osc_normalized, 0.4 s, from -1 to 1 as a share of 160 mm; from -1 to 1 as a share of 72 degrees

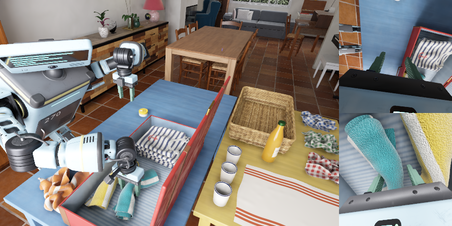R 661 -172 27, 2 0 -100, -100 -1 -2, 61. L 435 146 233, 1 1 -100, 100 0 1, 55. Base. Camera 1009 -605 740, -34 77 -54, 90 43 4

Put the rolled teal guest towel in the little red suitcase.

[0.006, 0.000, 0.333, 0.000, 0.000, 0.000, -0.10, 0.000, 0.000, 0.000, 0.000, 0.000, 0.000, 0.00, 0.000, 0.000, 0.000]
